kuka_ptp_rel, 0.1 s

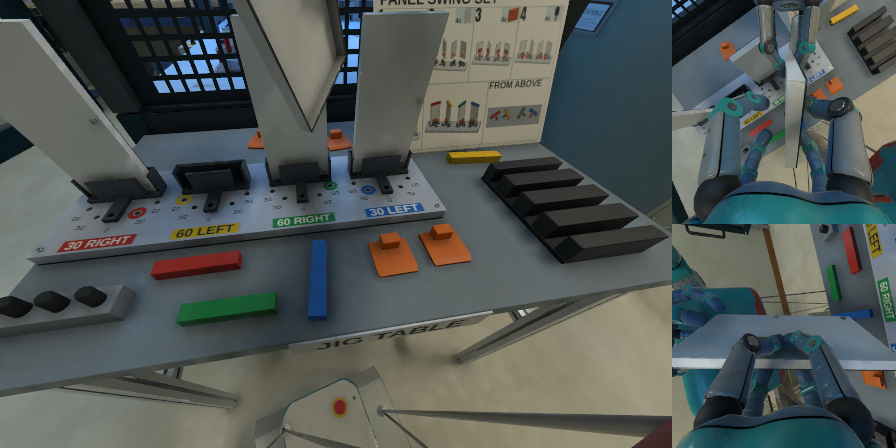R joints 74 48 -63 83 144 -87 138, 402 -96 304, -59 63 -51, -23 -73 -64, 1, tips 0 -7 122, 7 0 123, 0 8 122, -7 0 122. L joints 103 34 -64 119 -97 81 19, 351 -40 368, 36 -34 -87, -8 -94 33, 45, tips 0 30 123, 30 0 123, 0 -29 123, -30 0 123. Torso joints 497. Base. Head -21 49. Camera 150 -28 284, 62 -24 -75, -36 -93 0

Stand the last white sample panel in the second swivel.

R: GRIP(0.0)
L: GRIP(43.5)
L: SET_thumb({thumb_x 0.0, thumb_y -2.6, thumb_z 0.0})
L: SET_index({index_x -2.2, index_y 0.0, index_z 0.0})
L: SET_middle({middle_x 0.0, middle_y 2.7, middle_z -0.1})
L: SET_ring({ring_x 2.6, ring_y 0.0, ring_z 0.0})
